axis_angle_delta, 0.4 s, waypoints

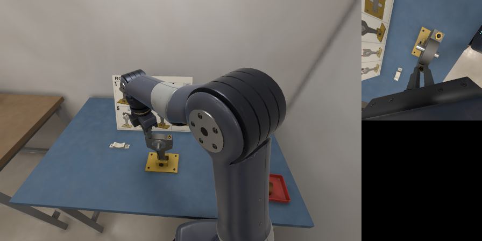R 416 303 215, 0 -1 -100, -78 -63 1, 12. Base. Head 2 45. Camera 22 158 692, 70 3 -71, 4 -100 0

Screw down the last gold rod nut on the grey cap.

rotation: -0.03 0.01 -1.00 4.1; gripper: 0.6
base: 0.0 0.0 0.0
